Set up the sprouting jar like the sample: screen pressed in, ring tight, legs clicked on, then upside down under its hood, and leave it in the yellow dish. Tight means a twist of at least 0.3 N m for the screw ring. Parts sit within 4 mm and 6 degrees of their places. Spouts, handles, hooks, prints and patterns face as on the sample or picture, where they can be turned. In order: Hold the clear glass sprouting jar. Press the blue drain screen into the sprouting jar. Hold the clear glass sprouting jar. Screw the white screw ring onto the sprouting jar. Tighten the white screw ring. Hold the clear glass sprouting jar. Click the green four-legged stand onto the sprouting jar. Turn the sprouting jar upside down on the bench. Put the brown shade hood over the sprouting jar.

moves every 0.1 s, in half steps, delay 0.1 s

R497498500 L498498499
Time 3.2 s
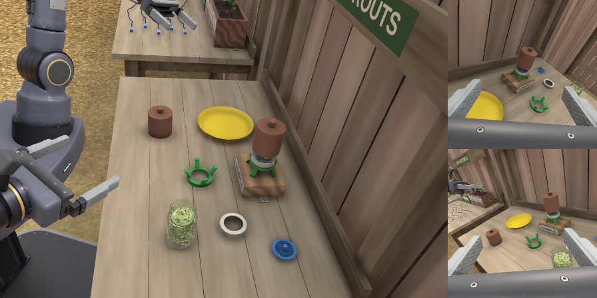C540 R457611367553516584582517445110e369554345 L482611521572528436441476423110e402552505

R502502501 L506498487
R506506505497502500500 L517496467503500500494
R513512506494504500500 L533492439506498500500
R518514510494504500500 L546492418506498500491
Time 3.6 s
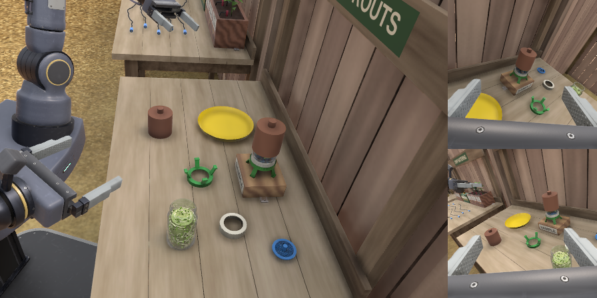C540 R458613368554518582581517444110e370554345 L486611514572529437441478422110e399551502

R521516512494504500500 L552494405507498501500
R522518514493506502500 L554496402507498501490
R522520514492506501500 L555498400507498501500
R524520515492506501500 L556500403507498501497
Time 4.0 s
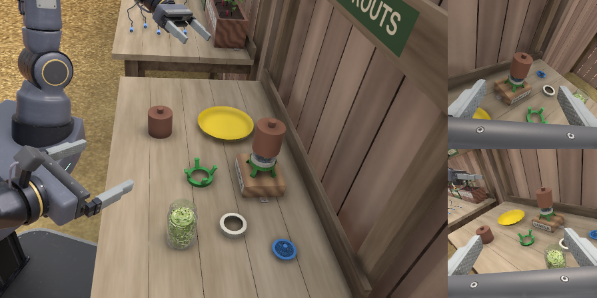C540 R463616371556522580579515441110e371555344 L496610497573532439442481421097e396550499

R527520515492506501500 L557504402507498501500
R526518516493506502500 L555508400507498501496
R524518515493506502500 L554512405507498501500
R524520515490506502500 L556512403507498501496
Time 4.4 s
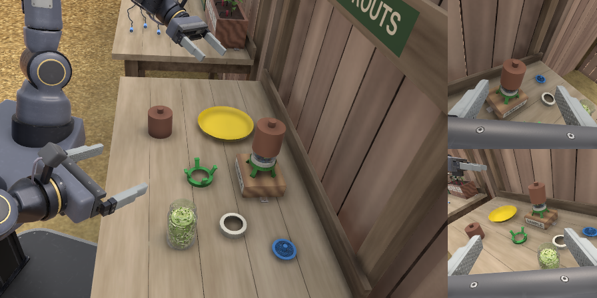C540 R469621374559527576576512436110e375556343 L509612473573537442443485419090e399551503

R526522516490506502500 L556516403507498501500
R526522516492506504500 L554520405507498501497
R526522516492506504500 L554524405506498500500
R526524516492506501500 L556526406506500500496
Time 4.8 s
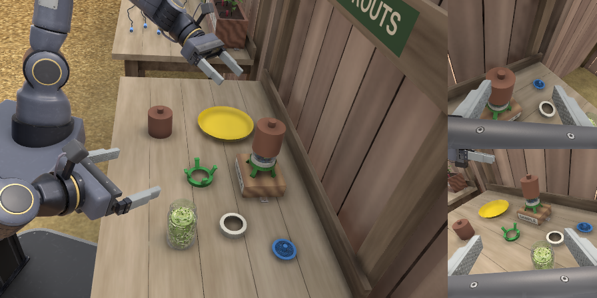C540 R475626377562534571573510432110e379556342 L521616453573540445444489418083e413555508

R521522515492504501500 L548526415506500500500e594540522
R517520511493504502500 L540526431504500501500e590554536
R514514512496504502500 L532524446504498501500e583564544
R514516512496504502500 L533522449503498500497e583564528
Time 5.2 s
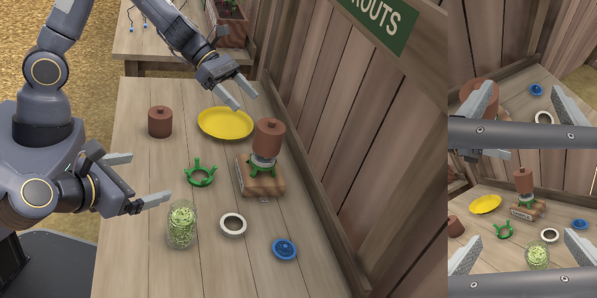C540 R479630380563537568571507430110e382557341 L530622437573543447444492417079e432566514

R518522513493504502500 L540528434503498500500e591562501
R523528517492504504500 L547542417504500501496e603568477
R526534516492506504500 L549552413506500502500e600568459
R524534515492506504500 L546558418507498501500
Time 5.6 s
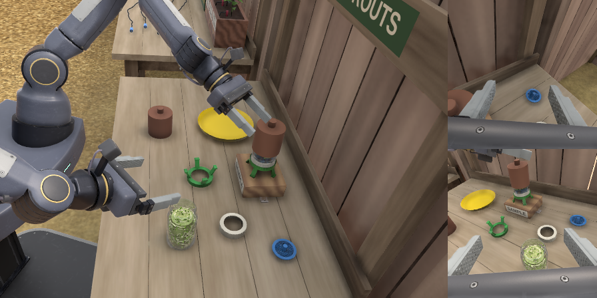C540 R485636383565542563568505427110e388559340 L540630421573545449445494417072e451579511

R520536517493504502500 L543562421506498500500
R521538518493504502500 L543570421506500500495
R521542515492506504500 L541578427504500501500
R521544515492506504500 L538582433504500501500
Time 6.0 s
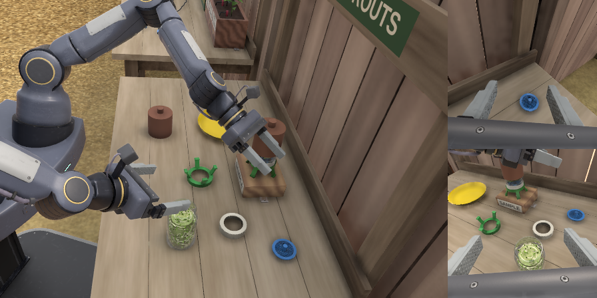C540 R490645386566547559566503425110e396562339 L549645405573547451446497416067e467593498

R518546515495504503500 L535588440504500501500
R518548515495504503500 L531594445504500501496
R517548511493504502500 L526600454
R514544512 L521596460503498500500
